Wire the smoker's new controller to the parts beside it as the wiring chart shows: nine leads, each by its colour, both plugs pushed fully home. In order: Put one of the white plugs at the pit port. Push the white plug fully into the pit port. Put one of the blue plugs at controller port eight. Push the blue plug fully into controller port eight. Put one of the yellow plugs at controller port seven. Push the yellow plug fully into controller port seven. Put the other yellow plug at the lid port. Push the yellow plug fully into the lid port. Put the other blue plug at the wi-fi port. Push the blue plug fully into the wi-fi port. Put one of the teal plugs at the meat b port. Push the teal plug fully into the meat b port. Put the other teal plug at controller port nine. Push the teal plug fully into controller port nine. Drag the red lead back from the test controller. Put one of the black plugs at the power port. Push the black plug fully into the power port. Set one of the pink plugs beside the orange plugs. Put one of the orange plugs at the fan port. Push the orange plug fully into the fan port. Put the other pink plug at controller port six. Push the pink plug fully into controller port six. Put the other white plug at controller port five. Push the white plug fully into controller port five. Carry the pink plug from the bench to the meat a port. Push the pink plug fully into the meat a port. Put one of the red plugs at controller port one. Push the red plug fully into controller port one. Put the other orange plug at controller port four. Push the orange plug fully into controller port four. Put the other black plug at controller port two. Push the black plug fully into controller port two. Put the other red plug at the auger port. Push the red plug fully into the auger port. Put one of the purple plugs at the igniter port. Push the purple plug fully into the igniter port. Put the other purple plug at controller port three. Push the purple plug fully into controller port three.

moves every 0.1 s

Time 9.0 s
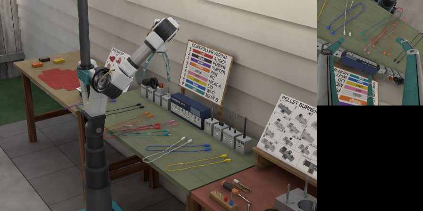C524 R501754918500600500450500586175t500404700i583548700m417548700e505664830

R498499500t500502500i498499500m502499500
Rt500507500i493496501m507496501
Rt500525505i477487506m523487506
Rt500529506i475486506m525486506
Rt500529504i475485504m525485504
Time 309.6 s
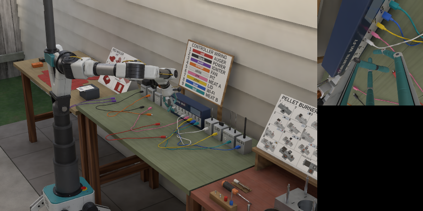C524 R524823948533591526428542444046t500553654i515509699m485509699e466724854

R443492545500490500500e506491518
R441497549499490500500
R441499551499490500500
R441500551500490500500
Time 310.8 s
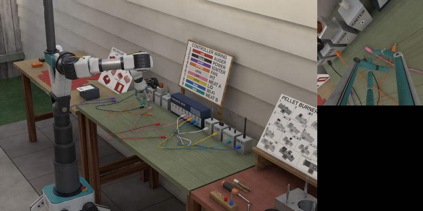C524 R479829990525591534447542426046t500553654i515509699m485509699e473722887

R499512509
hold
R499502502501500500500
R499500501
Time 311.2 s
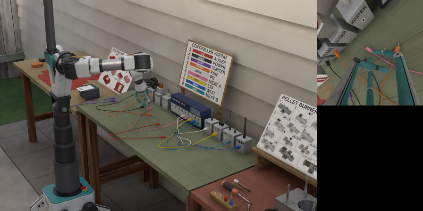C524 R479832992525591534448542426046t500553654i515509699m485509699e474725889

hold
R499499500
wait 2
R503502506
R508506512
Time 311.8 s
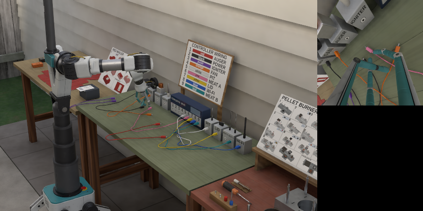C524 R480832992524591534448542426046t500553654i515509699m485509699e474725889

R510514515e501509514
R509519514
R505519509
R501515504
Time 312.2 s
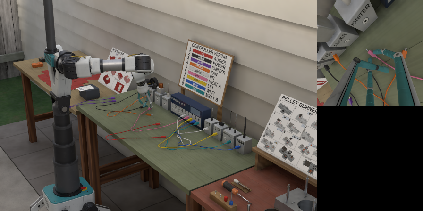C524 R483837996524591534447542426046t500553654i515509699m485509699e474728894

hold
hold
R499500501
hold
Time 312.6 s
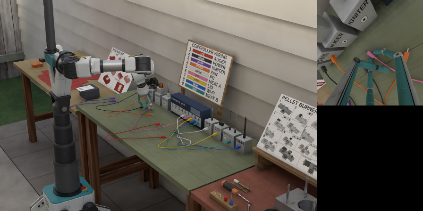C524 R483840996524591534448542426046t500553654i515509699m485509699e474729894

hold
hold
Ri494496501m506497501
hold
Ri494496500m506496500
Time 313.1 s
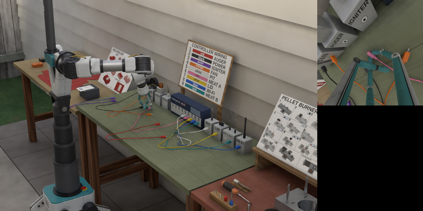C524 R483839996524591534448542426040t500553654i511506701m488506701e474729894

Ri492496499m508495499
Ri490496497m509496498
Ri488496497m511497498
Ri486497496m514498496
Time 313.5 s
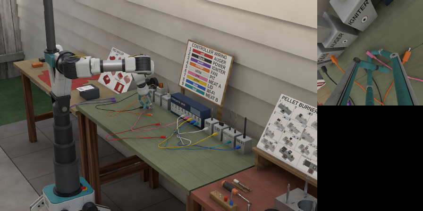C524 R483840996524591534448542426037t500553654i510503701m489504701e474729894

Ri485499495m515499495
Ri484501495m516501495
hold
hold
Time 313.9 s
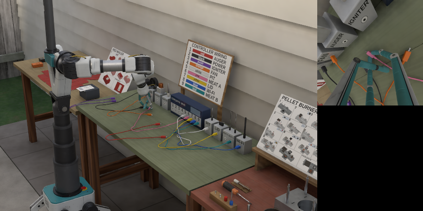C524 R483839996524591534448542426038t500553654i509505701m489506701e474729894

hold
R498490499
R497479498
R496463496
R493453494e498474485
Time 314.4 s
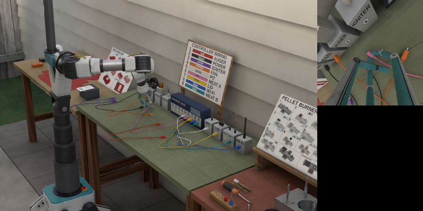C524 R483835996525591535448542426038t500553654i509505701m489506701e474727893

R491452491
R490458489
R491471491
hold
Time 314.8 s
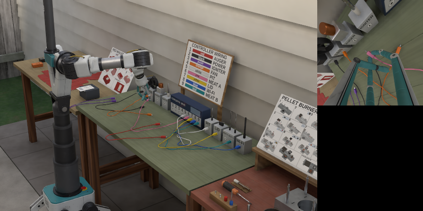C524 R481822993525590535448543426038t500553654i509505701m489506701e473719887

hold
hold
hold
hold
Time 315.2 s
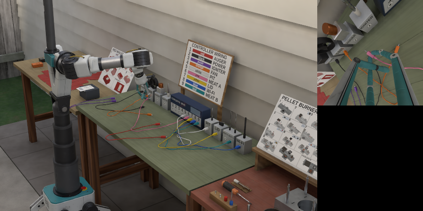C524 R480820992524591534448542426038t500553654i509505701m489506701e473718887

B500493500
B500480500
B501465500
B501453500
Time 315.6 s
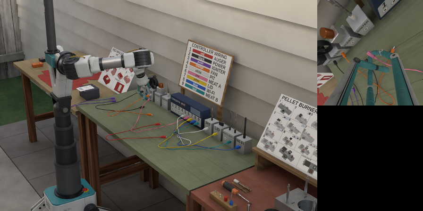C524 R484820986525591534448542426038t500553654i509505701m489506701e476718880

B501444500
B500438500
B501438500
B501441500
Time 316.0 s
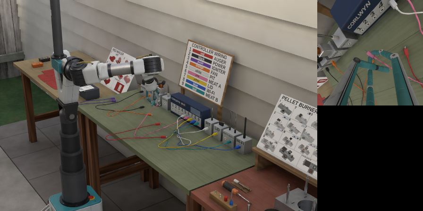C524 R498820961524591535447542426038t500553654i509505701m489506701e489719858

B501448500
B500458500
B500470500
B500484500
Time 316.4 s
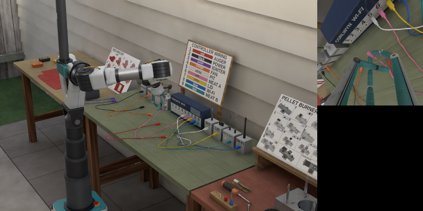C524 R507820947524591535447543426038t500553654i509505701m489506701e498718844

hold
hold
hold
hold
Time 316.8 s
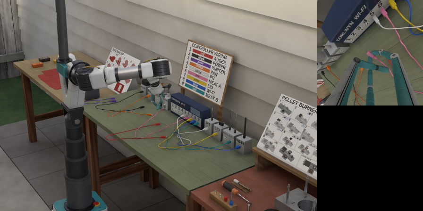C524 R506820950525591534448542426038t500553654i509505701m489506701e499718845

R501499496500500500500
hold
hold
R499499499
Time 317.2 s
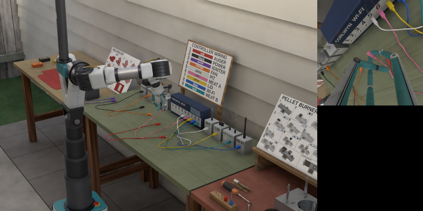C524 R507820948524591534448542426038t500553654i509505701m489506701e499718843

hold
hold
R504499493
R510499484
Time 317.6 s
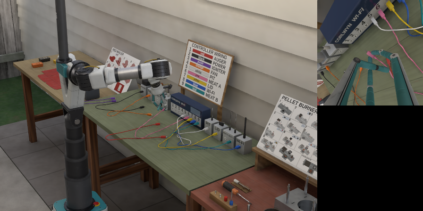C524 R507820947525591534448542426038t500553654i509505701m489506701e499718842

R519499472500502500500
R526499463500503500500
R533500454500505500500e493503451
R538500447500505500500e491506449
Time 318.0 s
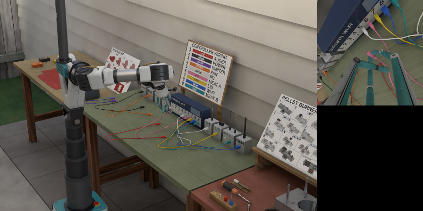C524 R516820936526591534445542428038t500553654i509505701m489506701e498720832

R541500443500506500500e488505446
R542500441500507500500e486508446
R542501440500507500500e484510448
R542500440500507500500e483510452
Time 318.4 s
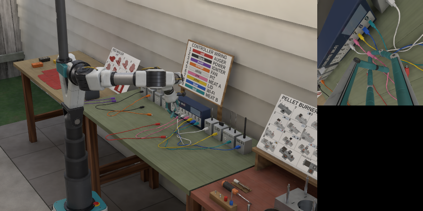C524 R530821917528591532440542432038t500553654i509505701m489506701e494721815

R543500440500507499500e482509455
R542500441500507499500
R543500440499507499500
R542500440499507500500
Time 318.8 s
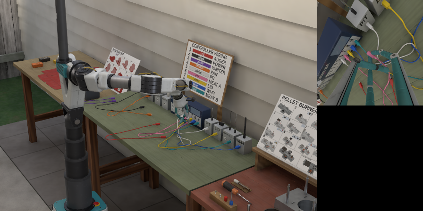C524 R544821899530591530436542436038t500553654i509505701m489506701e489724802

R543500440499507500500
R542500440500507500500
R542500441500507499500e486509478
R542500440500507499500e488506482
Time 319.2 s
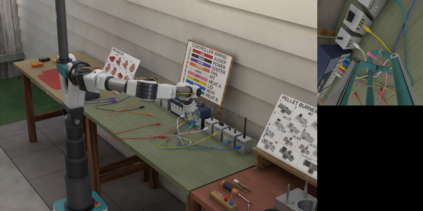C524 R557822880532591527431542441038t500553654i509505701m489506701e484727793

R543500440500507499500
R543502443500507499500
R545510453500507499500
R546518468500506499500
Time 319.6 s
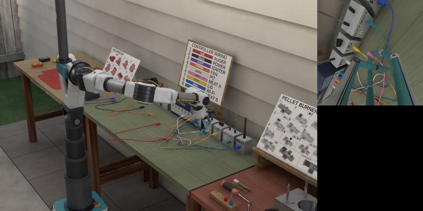C524 R572824863534591525427542446038t500553654i509506701m489506701e481729789

R543522489500505499500
R537522505
R528516513
R520509513
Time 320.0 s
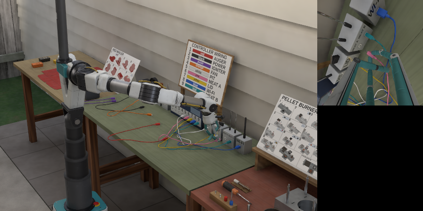C524 R584831863535591524425542449038t500553654i509506701m489506701e487733798

R511503509
hold
hold
hold
R498498501
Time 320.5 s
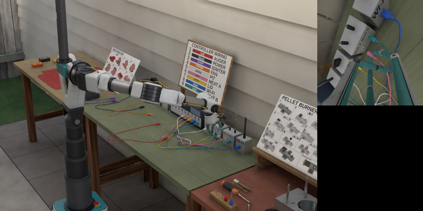C524 R586831864536590524425543449038t500553654i509506701m489506701e489734801

hold
hold
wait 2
R498497500500500501500
hold
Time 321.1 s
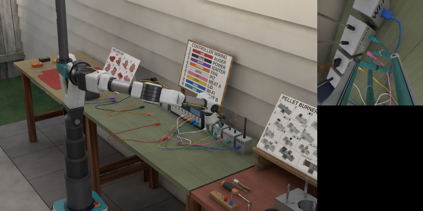C524 R586831864535590524425543449038t500553654i509506701m489506701e489734801

hold
hold
hold
hold
hold
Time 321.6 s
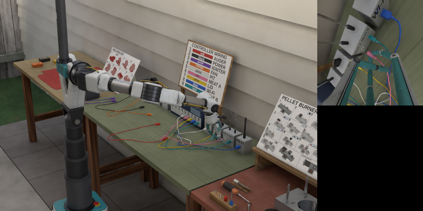C524 R586831864535591524425542449038t500553654i509506701m489506701e489734801

hold
hold
R498498500
hold
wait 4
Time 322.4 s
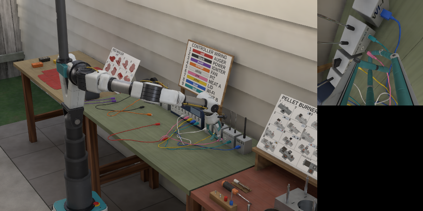C524 R586831864535591524425542449038t500553654i509506701m489506701e489734801

hold
hold
hold
hold
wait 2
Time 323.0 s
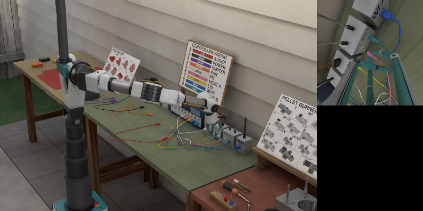C524 R586831864535591524425542449038t500553654i509506701m489506701e489734801

hold
R501498502500499499500
R503498503
R505498505
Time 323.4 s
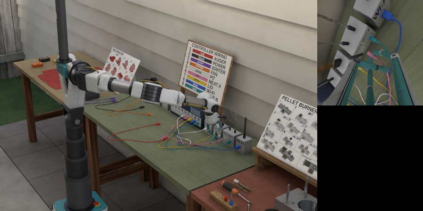C524 R587831865535590524426543449038t500553654i509506701m489506701e489734802

R505497506500499499500
R506497507
R507497507
R508497507
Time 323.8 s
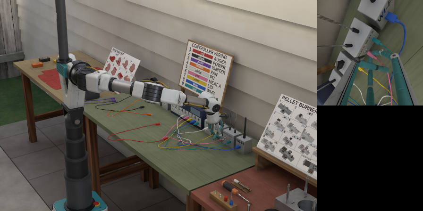C524 R589831866535590524426543448039t500553654i509507701m489508701e491735804

R508496507
R507496507
R506496507
hold
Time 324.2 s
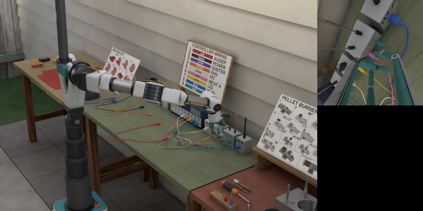C524 R591830868535591524426542448042t500553654i509511701m489512702e492736807

hold
R499498502501500499500
R497499501
hold
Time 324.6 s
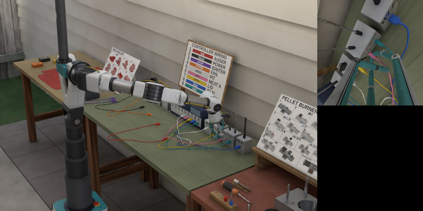C524 R591830868535590525426543448042t500553654i509511701m489511702e492736807

hold
hold
hold
Ri507504500m496502500
Ri506504500m495503501
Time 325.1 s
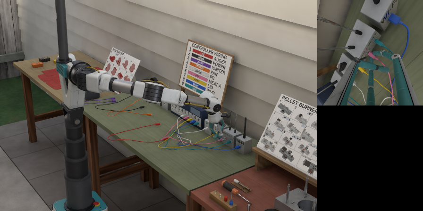C524 R591830868535590525426543448045t500553654i512512701m488512702e492736806

R499498501i506504499m493504500
Ri503501500m497502500
Ri501498500m499498499
Ri501497499m501496498
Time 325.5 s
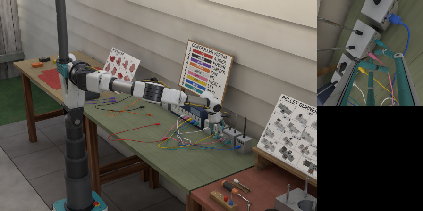C524 R591830868536590525426543448050t500553654i516513701m483513701e492736806

Ri501497499m500497498
hold
Rm499499500
Rm499499500
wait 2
R492499497500501500500
R486500494499501501500
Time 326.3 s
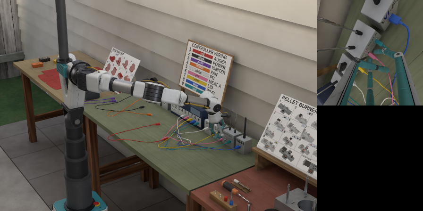C524 R591831868536590525426543448049t500553654i517510700m483510700e491736806

R483501492499502501500
R484502493
R489502495
R493501498
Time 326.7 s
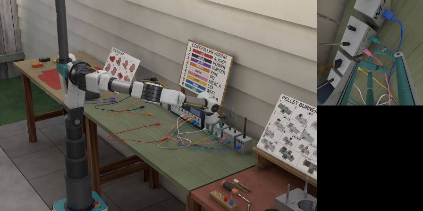C524 R587832865535590524425543449049t500553654i517510700m483510700e490735802

hold
hold
hold
Ri491494500m510495500
Ri486491498m514492498
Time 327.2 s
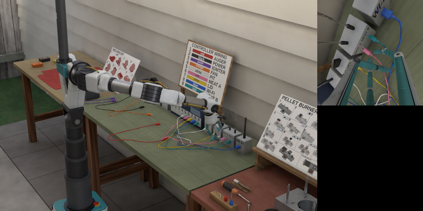C524 R586832865535591524425542449046t500553654i515509700m485509700e489735802

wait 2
Ri491496497m510495497
Ri487494495m514494495
Ri483493493m518493493
Ri480492491m521492491
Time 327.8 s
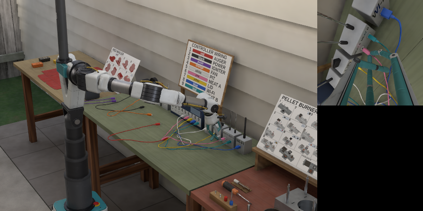C524 R586832865535591523425542449032t500553654i507502699m493502699e489735802

Ri477493490m524492490
Ri475493489m525493489
hold
Ri497501500m503501499
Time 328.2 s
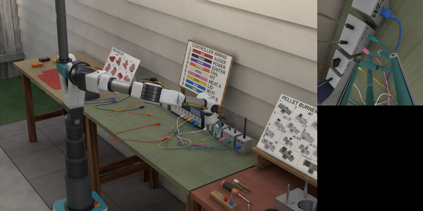C524 R586832865535591523425542449029t500553654i505501698m495501699e489735802

Ri495502499m504501498
Ri493502498m506502497
Ri491501497m509500496
R500498502i489499497m511498496
R502498503i488498496m514496495
